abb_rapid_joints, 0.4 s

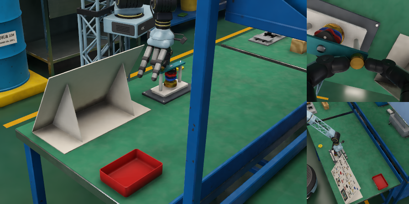R joints 45 29 -3 105 1 45 41, 497 -478 976, 0 -3 -100, 2 -100 3, 22, tips 0 -25 158, 30 125 157, 0 21 160, -30 125 157. Torso joints 485. Base. Camera 1174 -1846 1640, -41 78 -47, 88 47 2
MoveAbsJ [44.8,29.0,-3.0,104.8,0.5,45.2,40.9], vmax, fine, tool0;
g_MoveTo 22.4;
Set_thumb [0.0,-24.9,157.8];
Set_index [30.3,124.6,157.0];
Set_middle [0.0,20.8,160.3];
Set_ring [-30.3,124.7,156.8];
Set_torso [484.5];
Set_base [0.0,0.0,0.0];

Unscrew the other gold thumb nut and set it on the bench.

MoveAbsJ [51.7,29.0,5.4,104.9,-4.0,44.6,9.8], vmax, fine, tool0;
g_MoveTo 3.2;
Set_thumb [0.0,-16.0,153.7];
Set_index [30.3,112.7,166.5];
Set_middle [0.0,7.8,153.2];
Set_ring [-30.3,112.9,166.4];
